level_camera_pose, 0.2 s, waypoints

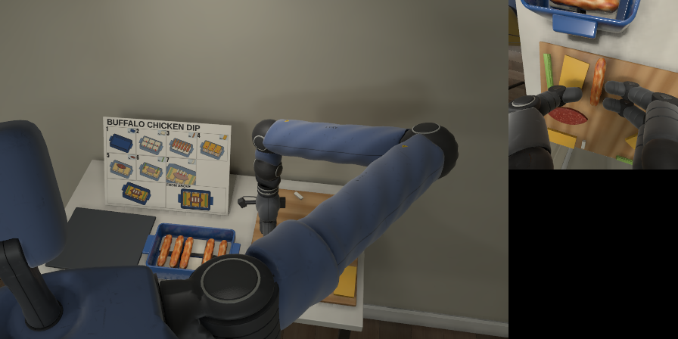R 20 1253 992, 0 99 -14, 2 14 99, 33, tips 0 -29 159, 15 27 160, -15 27 161. Camera 1332, -1 70 72, 100 2 0
R505813498500599486502514599033t500500500i500500500m500500500

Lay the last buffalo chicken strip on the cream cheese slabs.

R507816498499599486506514599033
